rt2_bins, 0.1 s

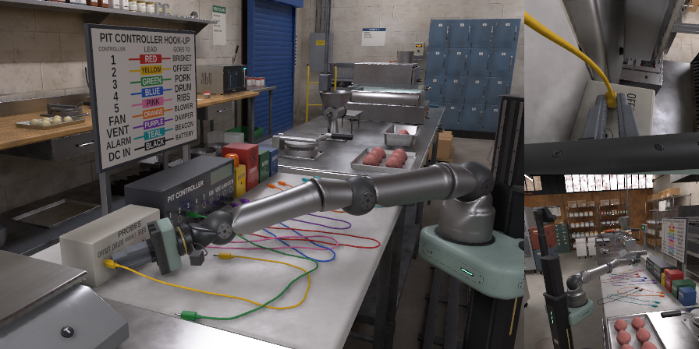R 1001 -2 48, 98 0 -19, 19 18 97, 12. Camera 1083 930 478, -38 -89 -26, -92 39 1

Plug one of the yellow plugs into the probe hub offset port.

0 128 129 128 128 128 128 193
